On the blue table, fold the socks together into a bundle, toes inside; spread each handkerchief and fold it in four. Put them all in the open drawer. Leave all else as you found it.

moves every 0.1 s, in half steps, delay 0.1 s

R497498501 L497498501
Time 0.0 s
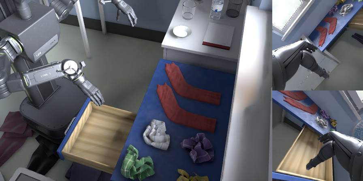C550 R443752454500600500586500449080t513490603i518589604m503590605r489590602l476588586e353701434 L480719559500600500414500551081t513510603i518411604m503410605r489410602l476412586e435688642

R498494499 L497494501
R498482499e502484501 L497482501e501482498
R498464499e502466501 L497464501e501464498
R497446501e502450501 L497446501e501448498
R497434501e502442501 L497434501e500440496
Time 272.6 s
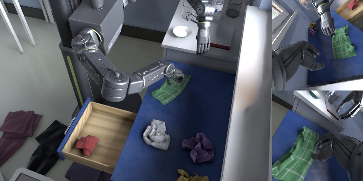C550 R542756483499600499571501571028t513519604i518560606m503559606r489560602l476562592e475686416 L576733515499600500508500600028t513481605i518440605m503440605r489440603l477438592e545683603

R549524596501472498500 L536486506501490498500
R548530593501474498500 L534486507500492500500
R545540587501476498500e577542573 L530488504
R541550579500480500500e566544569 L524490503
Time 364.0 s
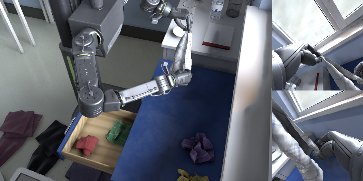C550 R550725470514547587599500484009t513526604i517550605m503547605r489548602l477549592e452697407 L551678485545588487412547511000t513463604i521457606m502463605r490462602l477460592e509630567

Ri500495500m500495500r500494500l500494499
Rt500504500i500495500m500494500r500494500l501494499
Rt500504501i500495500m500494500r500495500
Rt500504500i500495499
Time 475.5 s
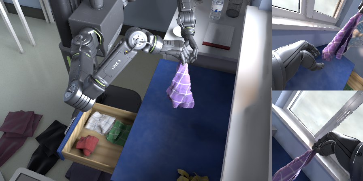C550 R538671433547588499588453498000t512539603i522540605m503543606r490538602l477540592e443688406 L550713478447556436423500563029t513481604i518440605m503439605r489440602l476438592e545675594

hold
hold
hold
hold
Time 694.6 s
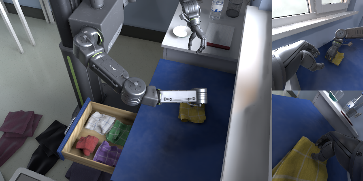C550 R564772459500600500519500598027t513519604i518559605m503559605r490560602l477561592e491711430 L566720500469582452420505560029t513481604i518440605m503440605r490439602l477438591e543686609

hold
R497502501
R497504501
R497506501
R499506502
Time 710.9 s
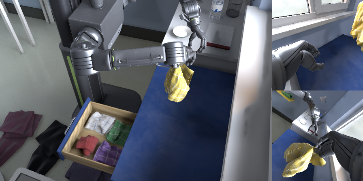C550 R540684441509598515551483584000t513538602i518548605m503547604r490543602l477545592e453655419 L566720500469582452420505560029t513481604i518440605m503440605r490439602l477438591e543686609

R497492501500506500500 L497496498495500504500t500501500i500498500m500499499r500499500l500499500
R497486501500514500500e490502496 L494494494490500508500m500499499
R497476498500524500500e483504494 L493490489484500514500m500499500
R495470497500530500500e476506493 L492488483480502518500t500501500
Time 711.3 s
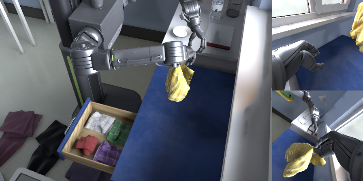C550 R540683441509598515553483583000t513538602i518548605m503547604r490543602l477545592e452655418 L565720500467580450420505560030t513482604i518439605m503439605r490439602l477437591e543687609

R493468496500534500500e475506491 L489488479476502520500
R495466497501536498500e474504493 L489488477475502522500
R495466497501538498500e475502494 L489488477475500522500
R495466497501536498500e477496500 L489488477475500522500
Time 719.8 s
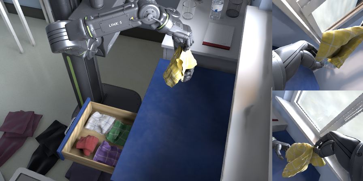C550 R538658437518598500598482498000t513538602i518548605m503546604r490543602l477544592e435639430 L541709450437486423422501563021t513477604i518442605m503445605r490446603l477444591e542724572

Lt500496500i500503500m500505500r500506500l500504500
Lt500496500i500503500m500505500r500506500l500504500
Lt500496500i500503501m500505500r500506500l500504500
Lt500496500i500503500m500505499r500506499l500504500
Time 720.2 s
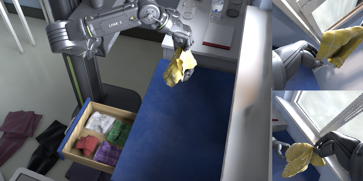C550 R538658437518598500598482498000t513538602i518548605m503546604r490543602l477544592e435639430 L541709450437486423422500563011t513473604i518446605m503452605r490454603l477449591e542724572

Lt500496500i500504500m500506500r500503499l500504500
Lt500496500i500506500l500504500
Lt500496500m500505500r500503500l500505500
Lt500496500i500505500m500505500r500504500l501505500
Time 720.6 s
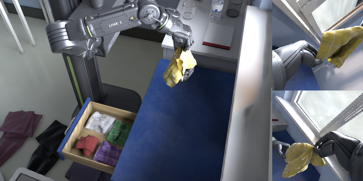C550 R538658437518598500598482498000t513538602i518548605m503546604r490543602l477544592e435639430 L541709450437486423422500563001t513468604i518451606m503458606r490458602l476454591e542724572

Lt500496500i500506500l501505500
Lt500495500i500506500
Lt500494500i500506499
Lt499493499i500507498
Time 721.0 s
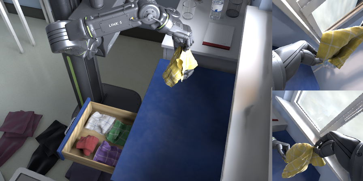C550 R538658437518598500598482498000t513538602i518548605m503546604r490543602l477544592e435639430 L541709450437486423422500563000t513467605i518456606m503459607r490462602l477459592e542724572

Lt500492497i500505498m501504498
Lt501482494i499510496m501506497
Lt502474489i498514494m501509495
Lt502472489
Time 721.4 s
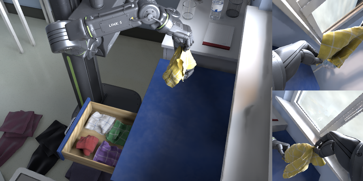C550 R538658437518598500598482498000t513538602i518548605m503546604r490543602l477544592e435639430 L541709450437486423422500563000t513467606i518459605m504459607r490462602l477460591e542724572

hold
Li499514494
hold
hold
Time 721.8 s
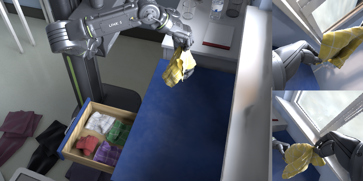C550 R538658437518598500598482498000t513538602i518548605m503546604r490543602l477544592e435639430 L541709450437486423422500563000t512465606i517457606m502460607r490462602l477460591e542724572

R497498501 L499494506505500496500
R497500498503500499500 L502488513512502491500
R495500492 L504480521519502484500
R493500489504500500500 L505476526525504478500
R491502488504500500500 L505472529527504475500
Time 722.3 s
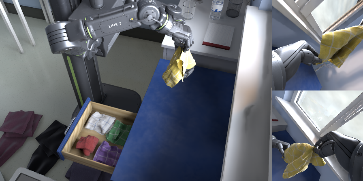C550 R538658437518598501598482498000t513538602i518548605m503546604r490543602l477544592e435639429 L541708452437492423423500564000t512465606i517457606m502460607r490462602l477460591e545717574

R491502488506500501500 L508470529530504474500
R490504489506498501500 L508468529530506474500e506364518
R490504489507498500500 L508466529530506474500e497378512
R490506489 L507466528530508474500e490392513
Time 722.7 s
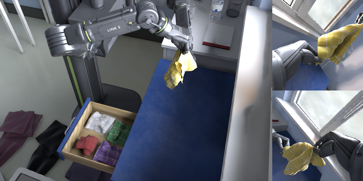C550 R537659434517598504598483497000t513538602i518548605m503546604r490543602l477544592e434641427 L542704456435514425424501566000t512465606i517457606m503460606r490462602l477460591e549694578

R488506488506500499500 L507466528530506474500e486404508
R488508488504500500500 L505464526530508474500
R488508488504500500500 L505464526530508474500
R488512488504500500500 L504462524528510473500
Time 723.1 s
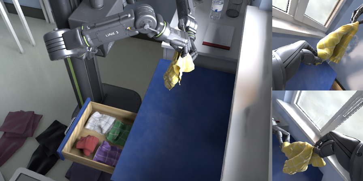C550 R535660432518598507598483497000t513538602i518548605m503546604r490543602l477544592e433643425 L544700460436535432427500569000t512465606i517457606m503460606r490462602l477460591e547677580

R488514488507500500500 L504462524527510472500
R486520489507502500500 L504458524525512471500
R486522489507504500500 L501458524523514470500
R485526491506506499500 L502458523522514469500
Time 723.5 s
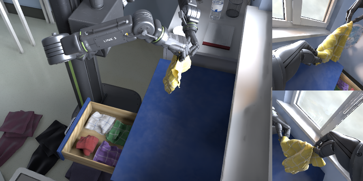C550 R533663430518598511598483497000t513538602i518548605m503546604r490543602l477544592e431646423 L545694464439555442431500573000t512465606i517457606m503460606r490462602l477460591e543667581

R485528491506506499500 L501458522522516469500
R484532492507506500500 L502458520519516469500
R483534494507506500500 L500458519519516469500
R482538496507506500500 L499458516517516468500
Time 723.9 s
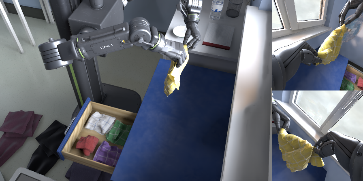C550 R531667428519597514598482493000t513538602i518548605m503546604r490543602l477544592e428650421 L546688468446571455438502578000t512465606i517457606m503460606r490462602l477460591e541661580

R482538498507506500500 L498460515517518468500e480466483
R482540503509506501500 L495462511517518468500
R484542507510506499500m501496499 L493462507517518468500
R484546514510506499500 L492464505514518469500
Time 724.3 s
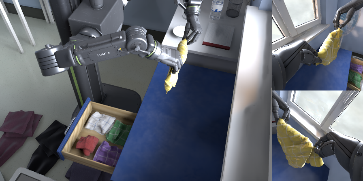C550 R528674427519597517598483488000t513538602i518548605m503546604r490543602l477544592e425654418 L546682470456584468447505584000t512465606i517457606m503460606r490462602l477460591e538655578

R485550521513506498500 L491464504513518468500
R485554528513506498500r500499500 L491466504511518467500
R485558536515506498500i499489496 L491468504511518467500
R485560543515506498500 L491470504510520469500
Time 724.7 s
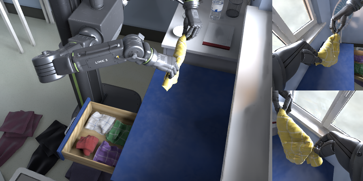C550 R526682430521595523597483484000t513538602i518548605m504545605r490543602l477544592e421660416 L545677471470593478457507590000t512465606i517457606m503460606r490462602l477460591e534651575

R485562547517506496500 L491470504508520468500
R486564550517506496500m500496498 L491472504507520469500
R487562551517504496500 L491474504504520470500
R489554545514504497500 L491478504504516474500
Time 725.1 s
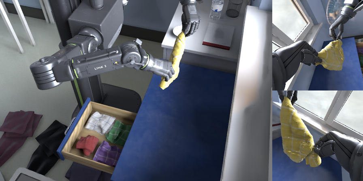C550 R524693437524592531596482478000t513538602i518548605m504545605r490542602l477544592e418666414 L545672471485598486468509594000t512465606i517457606m503460606r490462602l477460591e532648572

R491540537511502497500e498524492 L493484503503514480500
R494524525e500518493 L495490504
hold
R497504505502500501500i499489496
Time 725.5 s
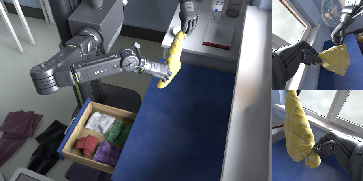C550 R523700443526589537595482476000t513538602i518548605m504545604r490542602l477544592e417670413 L544669472496599489477510597000t512465606i517457606m503460606r490462602l477460591e530646571

hold
hold
Rt502513494
hold
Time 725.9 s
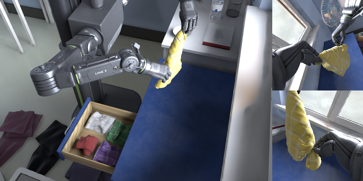C550 R523701443526589538595483476000t513538602i518548605m504545604r490542602l477544592e417671412 L544669472497599489478510597000t512465606i517457606m503460606r490462602l477460591e530646571

hold
hold
hold
hold
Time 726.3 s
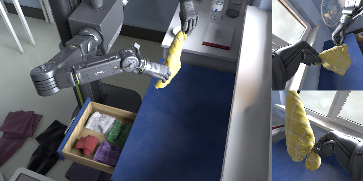C550 R523701443525589537595483476000t513538602i518548605m504545604r490542602l477544592e417671412 L544669472497599489478510597000t512465606i517457606m503460606r490462602l477460591e530646571

hold
hold
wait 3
R506504506t501510496i499491497m500498499r500502500l500501500 L499498502501502498500
R512512507503498499500t500498500i499500499m500506500r499509501l499507501 L499498502499504497500
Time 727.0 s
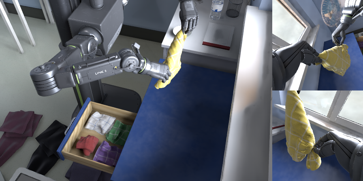C550 R523701443525589537595483476000t513538602i518548605m504545604r490542602l477544592e417671412 L544669472497599489478510597000t512465606i517457606m503460606r490462602l477460591e530646571

R521518496510496499500t499484502i499511500m500514501r500516501l499514501 L498498503499506497500
R525522482516492501500t499479503i499515500m500515501r500518500l500518500 L498498503499510494500
R526522474522488502500t499480502m500513500r501512499 L499496502500512493500
R524520468524486503500t500489501i500507500m500506500r500507499 L497496501498512492500
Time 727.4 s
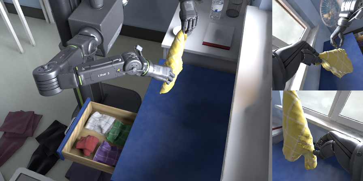C550 R526703443525588542596484477017t513526604i517556605m504557605r489556603l476556593e420671411 L544669472498599489481511598000t512465606i517457606m503460606r490462602l477460591e531647571

R527520472526484504500t500496500l501504499 L496496500498510492500
R532520475525484506500 L496496502498510492500
R538524481526484507500 L496496502500512493500e499500497
R541526483526486507500 L497496501499512494500
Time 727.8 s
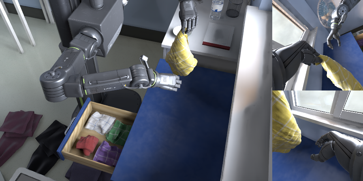C550 R530707438518581556598490484034t512516604i517563605m504563605r489563602l477564591e425675409 L544669471502599488488512599000t512465606i517457606m503460606r490462602l477460591e531647571

R544528485525486506500 L497496501499512494500
R546528486523486505500 L497496501497512493500
R547528489522488506500 L497494501497512493500
R547526492520488505500 L497494501499512494500
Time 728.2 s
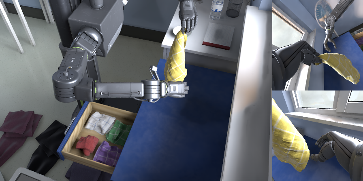C550 R537711435509573568600496491034t512516604i517563605m504563605r489563602l477565591e436675408 L544668471505599487495513599000t512465606i517457606m503460606r490462602l477460591e531647571

R538522495517492506500 L497496501500510496500
R530516497512494503500 L496498502500508496500
R516508501
R508502502504498500500
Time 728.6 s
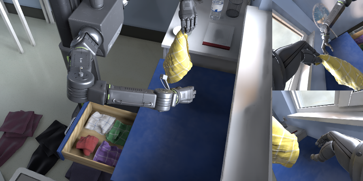C550 R544715434502566575600500497034t512516604i517563605m504563605r489563602l477565591e446676408 L544668470507599486501513599000t512465606i517457606m503460606r490462602l477460591e532648570

R501500503
R498500503500500500500
hold
R498498503
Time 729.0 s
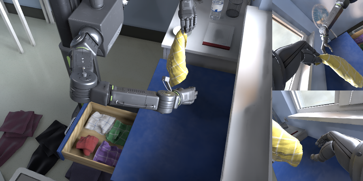C550 R545716434502564577600500498034t512516604i517563605m504563605r489563602l477565591e448676408 L544668471507599486502514599000t512465606i517457606m503460606r490462602l477460591e532648570

hold
hold
R499498502
hold
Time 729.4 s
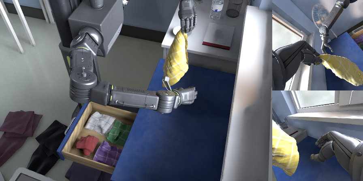C550 R545716434502564576600500497034t512516604i517563605m504563605r489563602l477565591e448676408 L544668471507599486502514599000t512465606i517457606m503460606r490462602l477460591e532648570

hold
hold
hold
hold
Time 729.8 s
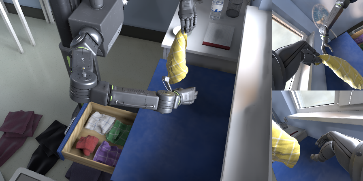C550 R545716434502564576600500497034t512516604i517563605m504563605r489563602l477565591e448676408 L544668471507599486502514599000t512465606i517457606m503460606r490462602l477460591e532648570

hold
hold
hold
hold
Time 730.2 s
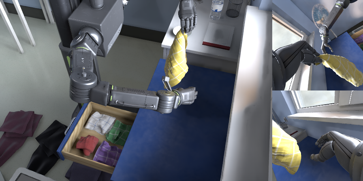C550 R545716434502564576600500497034t512516604i517563605m504563605r489563602l477565591e448676408 L544668471507599486502514599000t512465606i517457606m503460606r490462602l477460591e532648570

hold
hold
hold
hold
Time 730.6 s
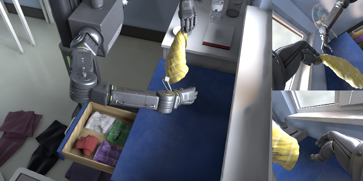C550 R545716434502564576600500497034t512516604i517563605m504563605r489563602l477565591e448676408 L544668471507599486502514599000t512465606i517457606m503460606r490462602l477460591e532648570

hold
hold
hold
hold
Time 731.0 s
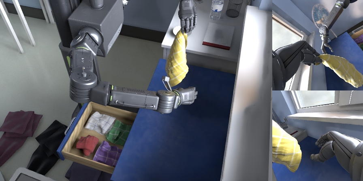C550 R545716434502564576600500497034t512516604i517563605m504563605r489563602l477565591e448676408 L544668471507599486502514599000t512465606i517457606m503460606r490462602l477460591e532648570

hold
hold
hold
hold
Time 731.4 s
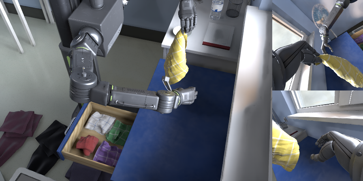C550 R545716434502564576600500497034t512516604i517563605m504563605r489563602l477565591e448676408 L544668471507599486502514599000t512465606i517457606m503460606r490462602l477460591e532648570

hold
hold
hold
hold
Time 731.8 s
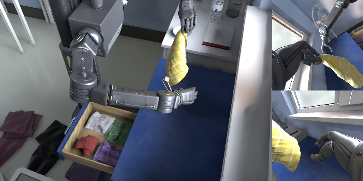C550 R545716434502564576600500497034t512516604i517563605m504563605r489563602l477565591e448676408 L544668471507599486502514599000t512465606i517457606m503460606r490462602l477460591e532648570

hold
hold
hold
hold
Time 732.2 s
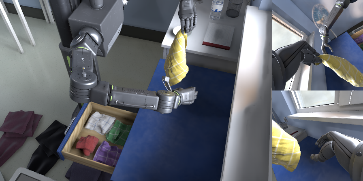C550 R545716434502564576600500497034t512516604i517563605m504563605r489563602l477565591e448676408 L544668471507599486502514599000t512465606i517457606m503460606r490462602l477460591e532648570

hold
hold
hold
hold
